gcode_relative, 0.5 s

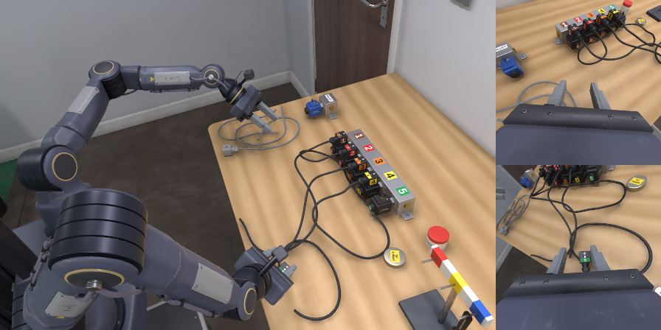R 492 -193 79, 61 48 -63, 37 -87 -32, 46. L 665 238 112, 52 -53 -67, -71 -71 0, 46. Camera 351 -639 835, 17 70 -69, 92 -37 -15

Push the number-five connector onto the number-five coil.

T1 G91 G1 X0.4 Y-2.2 Z-2.0
T2 G91 G1 X1.3 Y-1.6 Z0.0
